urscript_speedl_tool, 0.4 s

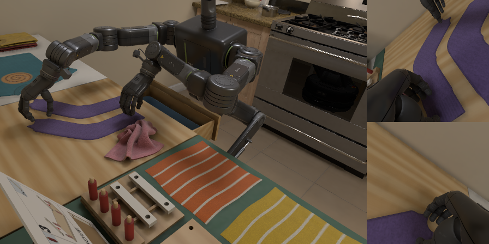R -443 548 833, 2 100 1, -81 2 -59, 38, tips 15 20 125, 21 73 125, 4 73 125, -12 74 122, -28 76 110. L -142 546 927, 0 100 0, 70 -1 72, 38, tips 15 -20 124, 21 -73 125, 4 -74 126, -12 -74 122, -28 -76 110. Base. Camera 739, 5 54 84, 100 -9 0

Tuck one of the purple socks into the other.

speedl(in_tool([0.000, 0.003, 0.038, 0.00, 0.00, -0.01]), a=5) # right
rq_move(154) # right
set_thumb([0.000, 0.000, 0.000]) # right
set_index([0.000, 0.000, 0.000]) # right
set_middle([0.000, 0.000, 0.000]) # right
set_ring([0.000, 0.000, 0.000]) # right
set_little([0.000, 0.000, 0.000]) # right
speedl(in_tool([0.004, 0.001, 0.037, -0.01, 0.00, 0.00]), a=5) # left
rq_move(153) # left
set_thumb([0.000, 0.000, 0.000]) # left
set_index([0.000, 0.000, 0.000]) # left
set_middle([0.000, 0.000, 0.000]) # left
set_ring([0.000, 0.000, 0.000]) # left
set_little([0.000, 0.000, 0.000]) # left
set_base([0.000, 0.000, 0.000])
